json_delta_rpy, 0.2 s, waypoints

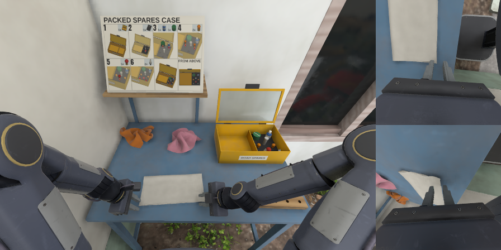R 341 -58 37, 30 52 -80, -94 0 -35, 22. L 322 207 36, 10 -30 -95, -99 0 -10, 22. Base. Head 0 41. Camera 57 0 697, 75 0 -66, 0 -100 0

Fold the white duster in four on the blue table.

{"right": {"position": {"x": -2.2, "y": -4.0, "z": 11.5}, "rotation": {"roll": 0.0, "pitch": 0.1, "yaw": 0.0}}, "left": {"position": {"x": -0.3, "y": 2.0, "z": 10.5}}, "base": {"forward": 0.0, "left": 0.1, "turn_left": 0.0}}
